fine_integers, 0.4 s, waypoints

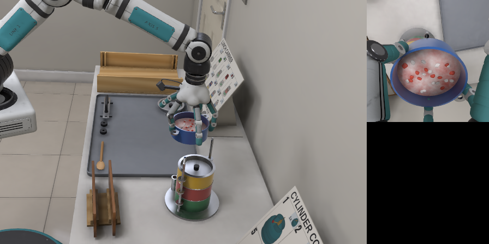R 571 -336 273, 0 0 -100, 100 1 0, 110, tips 0 -60 147, 112 -36 129, 37 53 149, -37 53 148, -109 -35 131. Base. Camera -69 -1286 997, 46 71 -53, 87 -49 9
57101,-33643,27310,-22040,-22331,-14,11009,0,-5953,14711,11192,-3618,12926,3694,5347,14851,-3685,5309,14820,-10902,-3534,13100,0,0,0

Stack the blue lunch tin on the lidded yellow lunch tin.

57694,-39709,26900,-21369,-23056,-50,9499,0,-3930,14403,11118,-3664,12900,2998,4116,14810,-2992,4096,14769,-11146,-3606,12869,2,1,0
